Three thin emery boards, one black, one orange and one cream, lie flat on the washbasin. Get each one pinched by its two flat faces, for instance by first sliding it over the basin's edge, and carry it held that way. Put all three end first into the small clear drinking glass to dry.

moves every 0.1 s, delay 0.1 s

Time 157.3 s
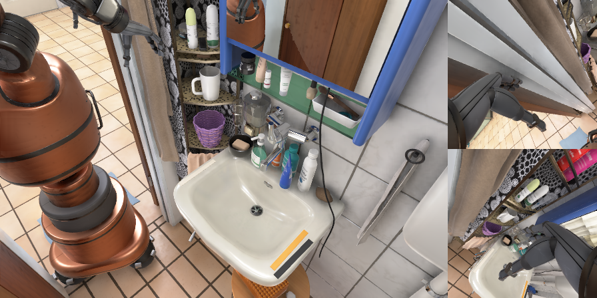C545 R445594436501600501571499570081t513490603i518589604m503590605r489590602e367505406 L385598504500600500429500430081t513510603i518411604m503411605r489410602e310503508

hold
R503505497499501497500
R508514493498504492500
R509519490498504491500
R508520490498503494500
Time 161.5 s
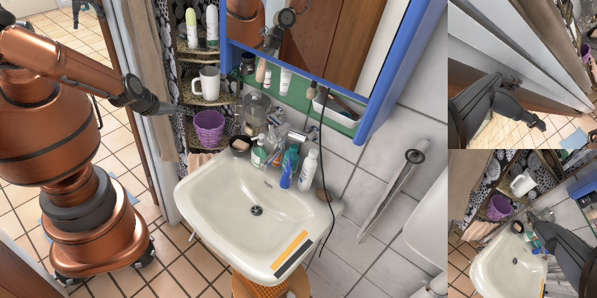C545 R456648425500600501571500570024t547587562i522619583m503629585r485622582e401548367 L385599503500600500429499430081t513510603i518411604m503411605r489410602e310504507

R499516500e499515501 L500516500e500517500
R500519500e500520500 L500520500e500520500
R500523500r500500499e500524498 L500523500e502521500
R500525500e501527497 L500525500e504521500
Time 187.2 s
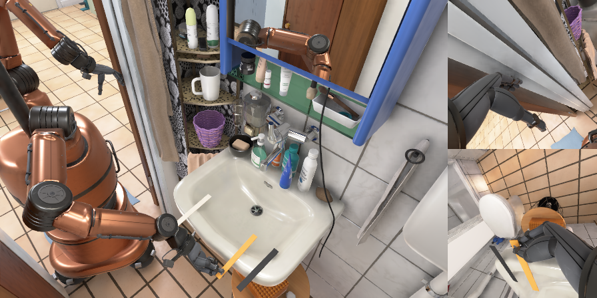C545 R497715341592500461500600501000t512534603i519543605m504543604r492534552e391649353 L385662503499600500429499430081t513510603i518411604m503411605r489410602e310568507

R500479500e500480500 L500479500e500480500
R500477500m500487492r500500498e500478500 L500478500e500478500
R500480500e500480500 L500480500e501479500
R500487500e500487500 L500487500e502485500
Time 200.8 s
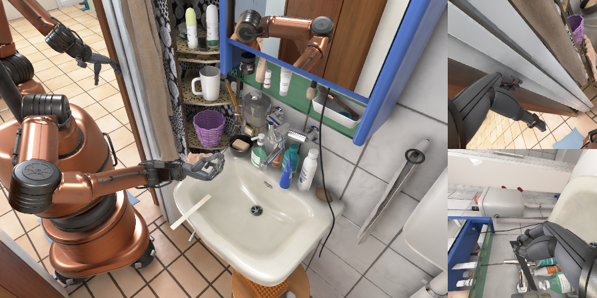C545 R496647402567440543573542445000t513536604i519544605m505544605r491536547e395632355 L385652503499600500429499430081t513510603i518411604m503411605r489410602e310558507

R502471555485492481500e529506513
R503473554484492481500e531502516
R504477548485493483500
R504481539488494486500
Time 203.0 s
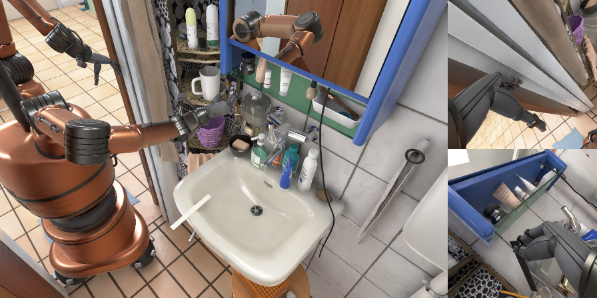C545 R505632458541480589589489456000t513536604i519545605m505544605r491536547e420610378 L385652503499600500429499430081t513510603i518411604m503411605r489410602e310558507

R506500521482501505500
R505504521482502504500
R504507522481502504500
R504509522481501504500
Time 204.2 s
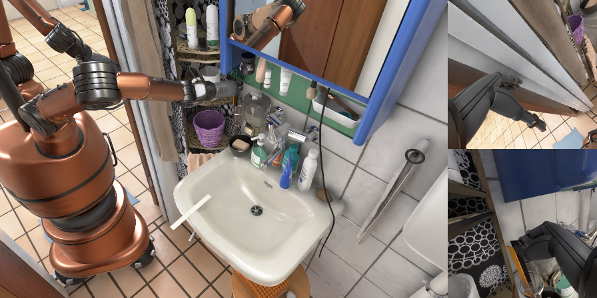C545 R511642479542541581591477465000t513536604i517545605m505543605r491537547e425594398 L385652504499600500429499430081t513510603i518411604m503411605r489410602e310558507

hold
Rt503523488i500486493m499488492
R499500500t501508497i500496498m500496498
R499501500t500499500i501501500m500501500e501504497
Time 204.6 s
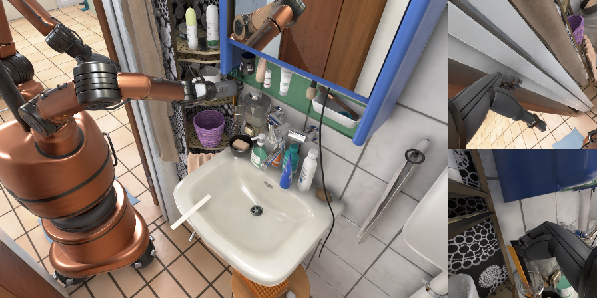C545 R510642479542541581591477465000t513535604i515545605m505543605r491537547e425594398 L385652503499600500429499430081t513510603i518411604m503411605r489410602e310558507

R500501500t500497500i501503500m500503500e502506495
Rt500496500i500505500m500505500e502506495
R499496497501500500500t500484500i500516500m500515500r500499504
R497491494504500499500t500484500i501514500m500515500r500497505
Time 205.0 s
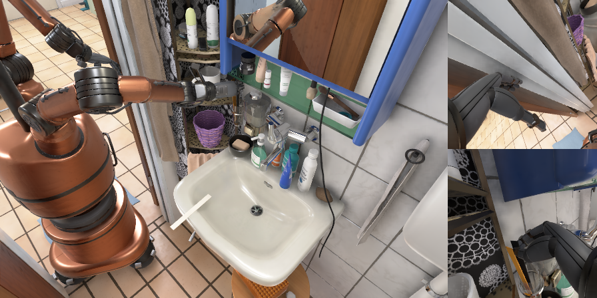C545 R510642478542540581591477464009t513529604i516552605m505550605r492536548e426596396 L385652503499600500429499430081t513510603i518411604m503411605r489410602e310557507

R495488486511500497500t500489500i501509500r500498505
R493487477520500495500i503502500r500499504
R493488468527499494500r500500504
R491490462530499493500
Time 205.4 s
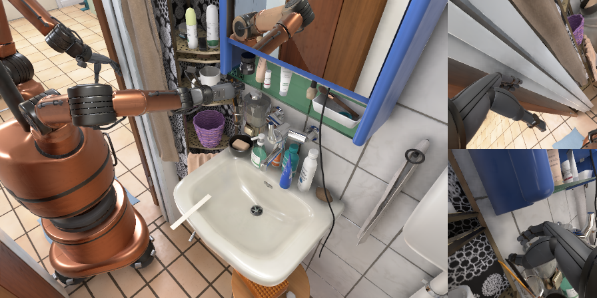C545 R508636470543515589590482459030t513518604i519560605m505561605r492534554e423606383 L385652503499600500429499430081t513510603i518411604m503411605r489410602e310557507

R483501456524502488500e483562455
R474513453516505485500e476557460
R467521453516504488500e472549467
R465525455519501495500
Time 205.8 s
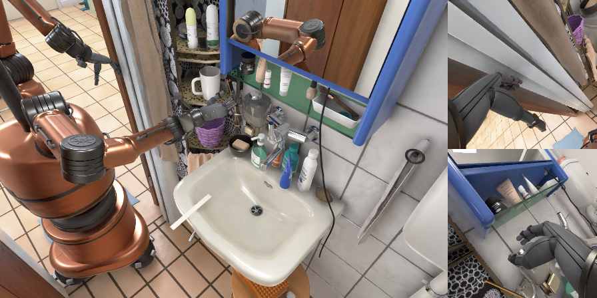C545 R499639449547481586584481450030t513518604i520560605m505561605r492534555e413629365 L385652503499600500429499430081t513510603i518411604m503411605r489410602e310558507

R464527458521498502500e463533473
R463527460523496508500e464513478
R462529462524495513500e461504481
R462530464524495517500e461494483
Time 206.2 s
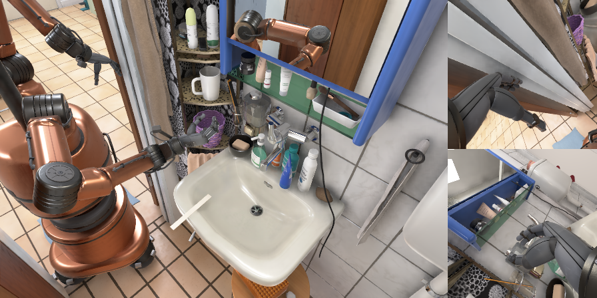C545 R483650431547459578587507451030t513518604i520560605m505561605r492534555e397637355 L385652503500600500429499430081t513510603i518411604m503411605r489410602e310557507

R462532464524495520500e458492485
R463531466524495523500e453491487
R464532468523496525500e451491490
R465532469522498526500e455484494
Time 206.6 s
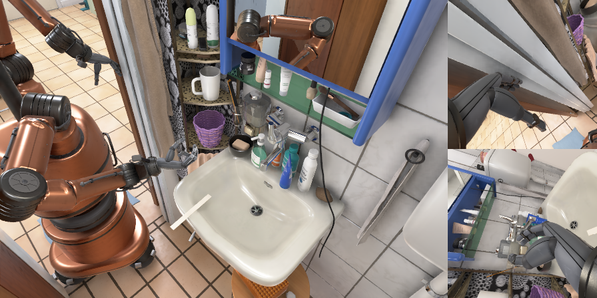C545 R467664415558451565580551467030t513518604i520560605m505561605r492534555e377633349 L385652503499600500429499430081t513510603i518411604m503411605r489410602e310558507

R468531471520500527500
R470532473519501528500
R471534473518503528500
R472535473517506529500
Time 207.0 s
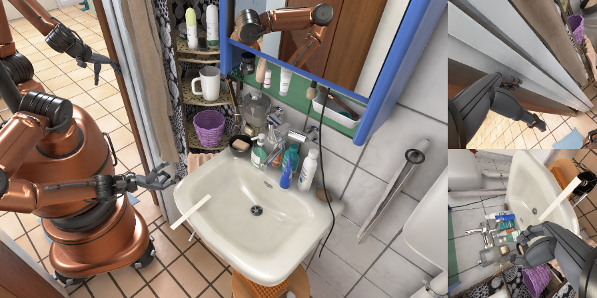C545 R455679403577463551551585486030t513518604i520560605m505561605r492534555e360625349 L385652503499600500429499430081t513510603i518411604m503411605r489410602e310557507

R476536475515509529500
R480537476514513528500
R487538479511519524500
R493539482508524520500e539493500
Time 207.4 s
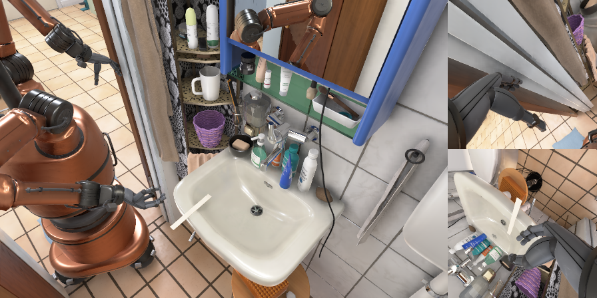C545 R447696391595489528512599500030t513518604i520560605m505561605r492534555e359618351 L385652503500600500429500430081t513510603i518411604m503411605r489410602e310557507

R500538486505529514500e548510498
R506534489502531508500e546530498
R509529494499529504500
R510522497498524500500
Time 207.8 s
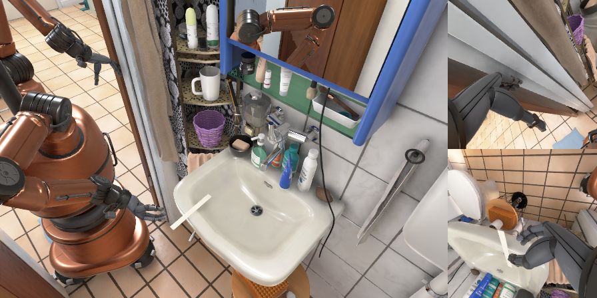C545 R448711385599502486498600503030t513518604i520560605m505561605r492534555e377628350 L385652503500600500429500430081t513510603i518411604m503411605r489410602e310557507

R508515499498518499500
R506509501498512498500
R504504501e508514502
R501501500500502500500e506502502
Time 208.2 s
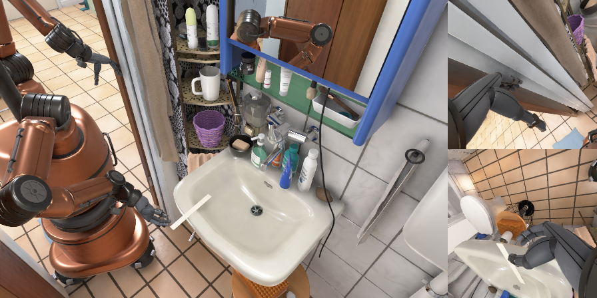C545 R451716385595500468500600501030t513518604i520560605m505561605r492534555e382641351 L385652503499600500429499430081t513510603i518411604m503411605r489410602e310557507

R500500500500501500500e502500500
hold
hold
hold
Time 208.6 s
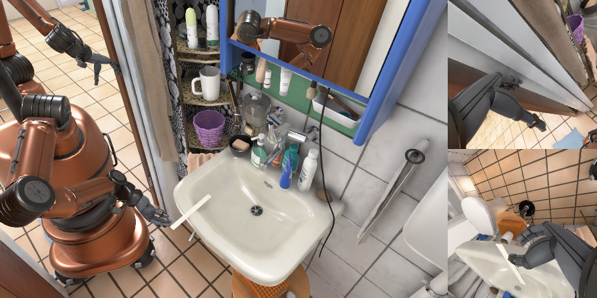C545 R451716384594500467500600501030t513518604i520560605m505561605r492534555e383641351 L385652503500600500429500430081t513510603i518411604m503411605r489410602e310558507

hold
R501499498t500505500i500496500m500496500
R503498495
R507498493500499500500m500496500
R510498493t500504500i500496500m500496500
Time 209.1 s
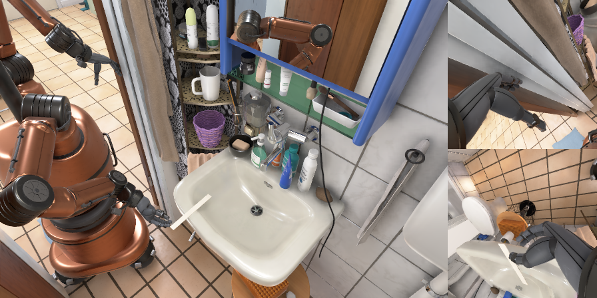C545 R452716383595500467500600501022t513522604i520557605m505557605r492534555e383640351 L385652503500600500429500430081t513510603i518411604m503411605r489410602e310558507

R512499493t500504500i500496500m500496500
R513500495m500496500
R511500496t500504500i500496500m500496500
R508499497t499504500i500496500m500496500e506497502
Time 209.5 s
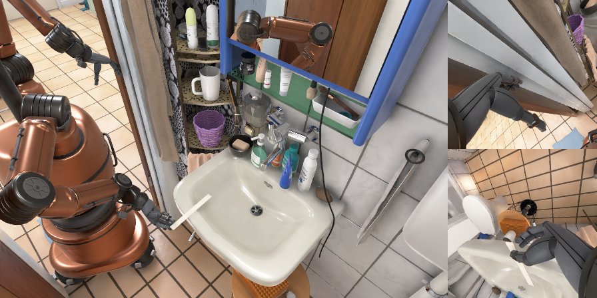C545 R458716380595500468501600501014t513526604i520553605m505553605r492534555e385638351 L385652503499600500429499430081t513510603i518411604m503411605r489410602e310558507

R505499498i500496500m500496500e506497502
R503500499t500504500i500496500m500495500
Rt500504500i500496500m500495500
Rt500504500i500496500m500495500
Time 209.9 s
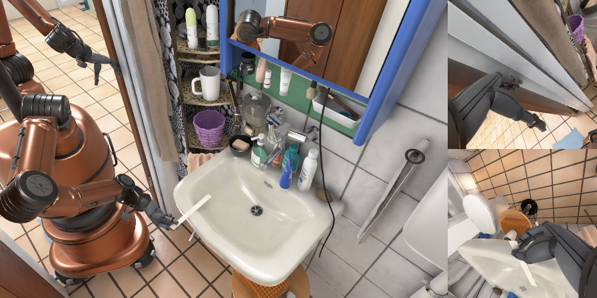C545 R459716380595500468500600501004t513531604i520548605m505547605r492534555e386638351 L385652503499600500429499430081t513510603i518411604m503411605r489410602e310558507

Rt500504500i500495500m500495500
Rt500504500i500495500
Rt501506498i499498499m500497498
Rt502520491i498493496m499492495r500500498
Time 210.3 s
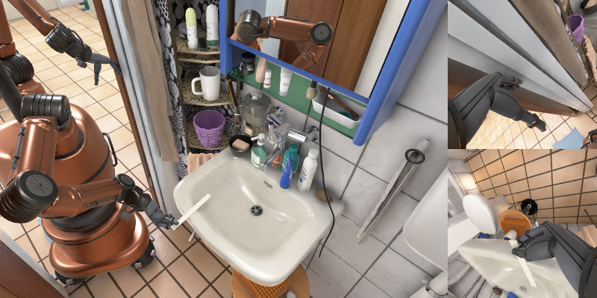C545 R459716380595500468500600501000t513532605i520544606m505544606r492534555e386638351 L385652503499600500429499430081t513510603i518411604m503411605r489410602e310558507

R500499500t504530483i497488493m499487491
R500496500t505531481i497485492m499485490r500500497
R500490499499498500500i495484492m499484490
R502475497498490498500t504529482r500500498
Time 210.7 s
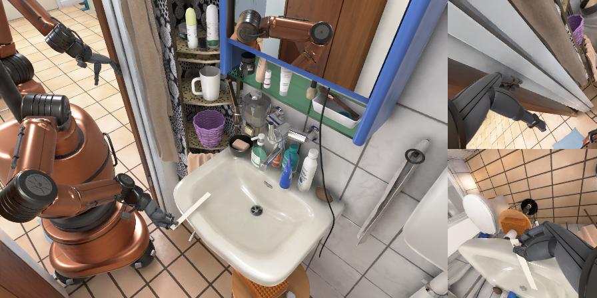C545 R459714380595500469500600500000t513536603i519545605m505544605r492534553e386636351 L385652503499600500429499430081t513510603i518411604m503411605r489410602e310558507

R504461495496480496500t504529483r500500498e480453500
R506453498493474492500r500500498e473452501
R508451503490472488500e469467502
R512451510489473484500r500500498e469483500
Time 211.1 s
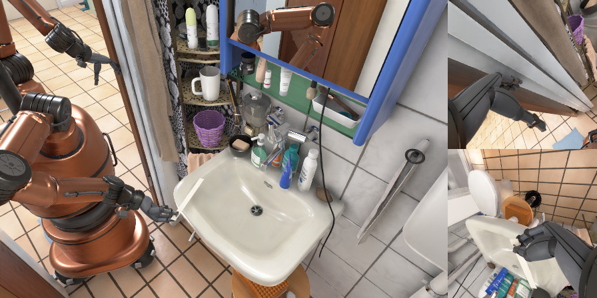C545 R462694381599487503513599493000t513536603i522544605m506544605r492534550e375617351 L385652503500600500429500430081t513510603i518411604m503411605r489410602e310557507

R515452515489475481500e472498498
R518453520488478478500e480510496
R520453524487481475500r500501498e491518496
R522454528487484474500
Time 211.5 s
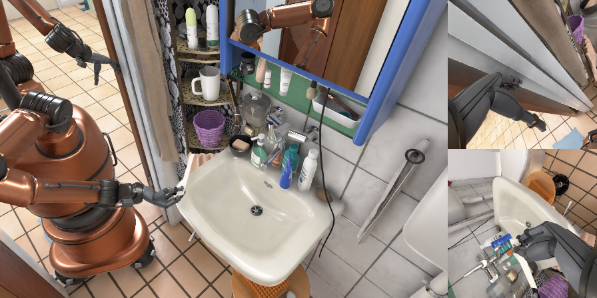C545 R469673390583461539547587486000t513536604i522544605m506544605r492534549e367619350 L385652503499600500429499430081t513510603i518411604m503411605r489410602e310557507

R523457531487486474500
R525458534487489473500
R525460536487492473500e532516501
R526461538487496473500e539512504
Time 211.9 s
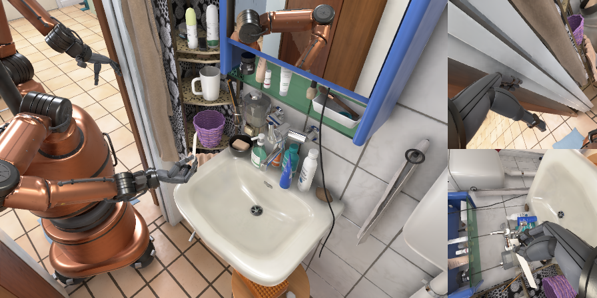C545 R479654405556444561579558482000t513536603i522544605m506544605r492535547e376627350 L385652503500600500429500430081t513510603i518411604m503411605r489410602e310557507

R526463539487499474500
R527465539486502475500
R527466540486505476500
R523472536487508480500e540506516
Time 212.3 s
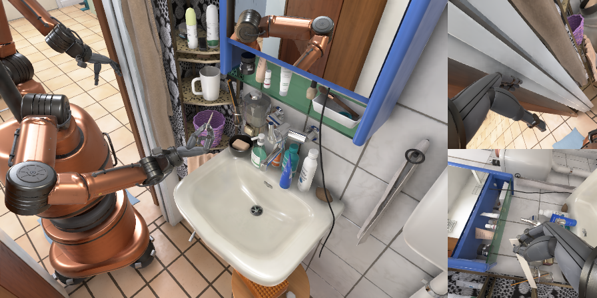C545 R489638423535440572594520471000t513536603i522544605m506544605r492535547e395633355 L385652503500600500429500430081t513510603i518411604m503411605r489410602e310557507

R519478530489509484500e534503516
R514484522492508489500e525502513
R509489515495507493500e518500510
R505495507e509501505 Le500500500
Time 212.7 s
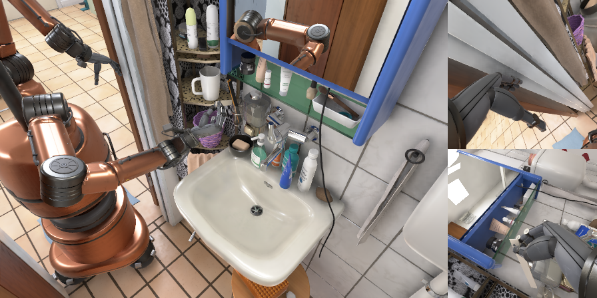C545 R496631433533443575591499459000t513536603i522544605m506544605r492535547e407633361 L385652503499600500429499430081t513510603i518411604m503411605r489410602e311557507

R501499502500501499500e503501502
R499500500e500501500
hold
R501500501
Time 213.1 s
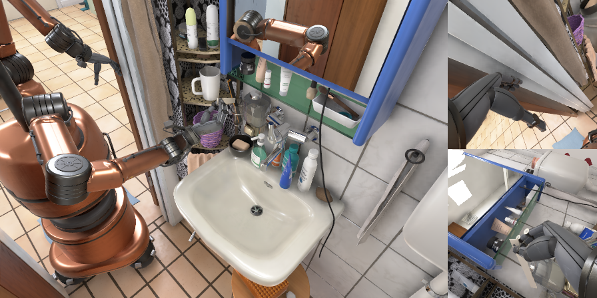C545 R496630434533443575591498458000t513536603i522544605m506544605r492535547e407634361 L385652503500600500429500430081t513510603i518411604m503411605r489410602e310557507

R503501505499500501500
R505502510498500501500
R508503517497499502500
R510504522495499503500
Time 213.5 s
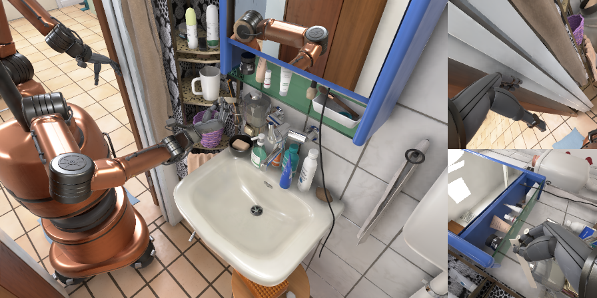C545 R498631438534446577591498459000t513536603i522544605m506544605r492535547e411634363 L385652503500600500429500430081t513510603i518411604m503411605r489410602e310557507

R510502524491500504500
R510499524488501504500
R508496524485502505500
R508495523484502505500e509464514
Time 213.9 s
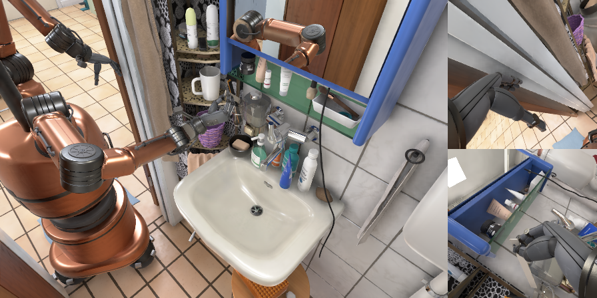C545 R503632449538462584591497458000t513536603i522544605m506544605r492535547e416626368 L385652503499600500429500430081t513510603i518411604m503411605r489410602e310557507

R507495522483501505500e508461517
R507495520483501506500t505529483i494484492r500501499e505460518
R506495520484502506500e504460521
R505496519484502505500
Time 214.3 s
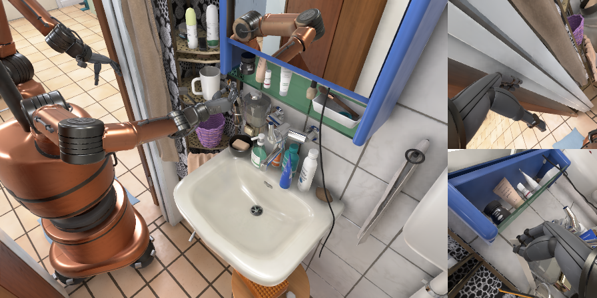C545 R506631458541486590590493457000t513536603i521544605m506544605r492536547e419610376 L385652503499600500429499430081t513510603i518411604m503411605r489410602e310557507

R505499520483501505500
R505502520483501505500
R505505520483501504500
R504507520483501503500
